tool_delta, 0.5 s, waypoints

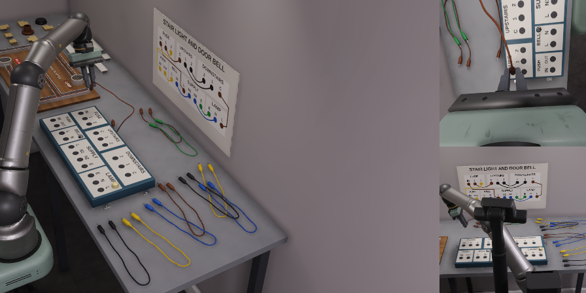R -388 1005 1698, 18 95 -27, -83 0 -56, 11. Base. Camera 1168, 5 59 80, 100 -9 0

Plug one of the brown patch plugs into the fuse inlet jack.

R456536545506541488489 B500500500
